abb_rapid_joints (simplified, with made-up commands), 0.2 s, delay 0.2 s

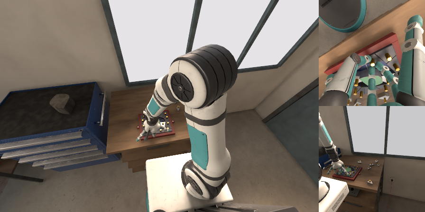R joints -28 18 139 -3 19 21, 387 167 52, 9 3 -100, 98 15 9, 16, tips 0 -16 147, 108 -35 133, 10 13 147, -9 13 147, -108 -35 134. Torso joints 725. Base. Camera 16 176 804, 61 -10 -79, -16 -99 0
MoveAbsJ [-27.6,17.5,138.5,-2.8,18.8,21.4], v10, fine, tool0;
g_MoveTo 16.2;
Set_thumb [0.0,-15.9,146.9];
Set_index [108.4,-35.1,133.4];
Set_middle [10.0,13.2,147.1];
Set_ring [-9.4,12.8,146.9];
Set_little [-107.8,-34.7,133.7];
Set_torso [724.6];
Set_base [0.0,0.0,0.0];

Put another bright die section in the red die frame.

MoveAbsJ [-22.2,14.0,136.2,1.5,24.9,2.2], v200, fine, tool0;
g_MoveTo 15.9;
Set_thumb [0.0,-16.0,146.9];
Set_index [112.4,-36.1,129.4];
Set_middle [9.7,12.6,146.8];
Set_ring [-9.2,12.5,146.9];
Set_little [-111.7,-36.0,130.3];
Set_base [0.0,0.1,0.0];
